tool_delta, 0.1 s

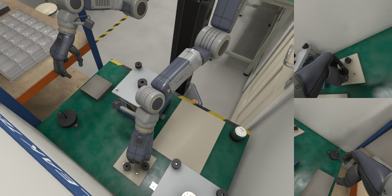R -295 517 473, 7 100 -5, -57 0 -82, 52, tips 15 13 125, 24 80 126, 6 80 125, -10 40 66, -22 39 60. L -48 645 176, -1 100 0, 30 0 95, 12, tips 15 -27 125, 15 -65 126, 6 -44 68, -10 -40 61, -21 -40 55. Base. Camera 691, -1 84 54, 100 2 0

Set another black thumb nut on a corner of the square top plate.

R500500500500500500501i500501500m500501500r500500499l500500500 L515520467500500508488t501487497i501512497m500500498r500500498l500500498 B500500500
